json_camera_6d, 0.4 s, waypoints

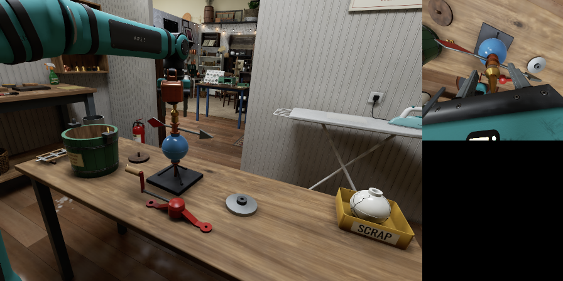R -135 -101 749, -5 93 36, 99 1 11, 65. Camera 471, 5 -93 -36
{"arm": {"position": [-0.135, -0.101, 0.749], "rotation": [-0.097, -0.362, 0.927, 0.994, 0.012, 0.109], "gripper": 0.065}}

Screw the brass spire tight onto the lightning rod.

{"arm": {"position": [-0.134, -0.183, 0.706], "rotation": [-0.183, -0.420, 0.889, 0.983, -0.060, 0.174], "gripper": 0.065}}
